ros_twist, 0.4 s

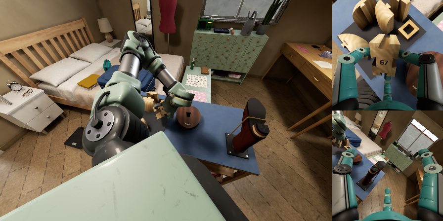R 462 -171 489, 43 90 -7, 90 -43 6, 142, tips 0 -82 147, 71 41 147, -71 41 147. L 298 459 182, -6 59 -80, 88 41 23, 71, tips 0 33 144, 38 -25 147, -45 -26 146. Base. Head 58 49. Camera 67 65 688, 35 56 -75, 85 -53 0

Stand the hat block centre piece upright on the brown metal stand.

right_twist: {linear: {x: 0.000, y: 0.004, z: 0.000}, angular: {x: 0.00, y: 0.00, z: 0.00}}
right_gripper: {position: 0.142}
right_thumb: {thumb_x: 0.000, thumb_y: 0.000, thumb_z: 0.000}
right_index: {index_x: 0.000, index_y: 0.000, index_z: 0.000}
right_middle: {middle_x: 0.000, middle_y: 0.000, middle_z: 0.000}
left_twist: {linear: {x: 0.125, y: 0.022, z: 0.059}, angular: {x: -0.88, y: 0.31, z: -0.86}}
left_gripper: {position: 0.056}
left_thumb: {thumb_x: 0.000, thumb_y: 0.000, thumb_z: 0.000}
left_index: {index_x: 0.000, index_y: 0.000, index_z: 0.000}
left_middle: {middle_x: 0.000, middle_y: 0.000, middle_z: 0.000}
cmd_vel: {linear: {x: 0.000, y: 0.000}, angular: {z: 0.000}}
head: {pan: 0.00, tilt: 0.00}
